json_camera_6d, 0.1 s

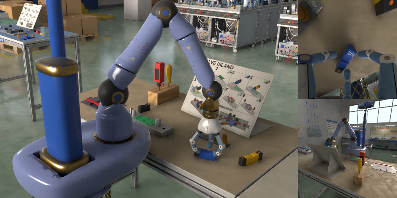R 231 204 1373, 0 94 35, -35 33 -88, 58, tips 0 -37 138, 32 18 139, -32 18 138. Base. Camera 716, 0 -93 -36
{"arm": {"position": [0.231, 0.204, 1.373], "rotation": [0.936, 0.126, -0.328, -0.351, 0.330, -0.876], "gripper": 0.058, "thumb": [0.000, -0.037, 0.138], "index": [0.032, 0.018, 0.139], "middle": [-0.032, 0.018, 0.138]}, "base": [0.000, 0.000, 0.000]}

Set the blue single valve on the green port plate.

{"arm": {"position": [0.231, 0.207, 1.374], "rotation": [0.936, 0.124, -0.329, -0.351, 0.331, -0.876], "gripper": 0.058, "thumb": [0.000, -0.037, 0.138], "index": [0.032, 0.019, 0.139], "middle": [-0.032, 0.018, 0.138]}, "base": [0.000, 0.000, 0.000]}
